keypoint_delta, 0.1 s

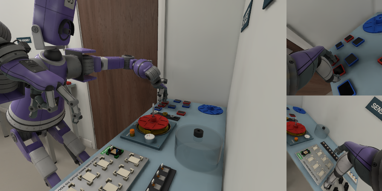R -220 159 338, 0 100 0, 99 0 -15, 96, tips 15 -12 123, 24 105 124, 6 106 125, -10 40 67. L 120 351 946, 0 100 0, -54 0 -84, 46, tips 15 -17 124, 24 -77 126, 6 -78 125, -10 -40 66. Base. Camera 1193, -1 31 95, 100 2 0

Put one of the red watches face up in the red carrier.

R500500500t500500500i499500500m500500500r500500500 L499511500505501505499500495t500495499i500503499m500503499r500499499
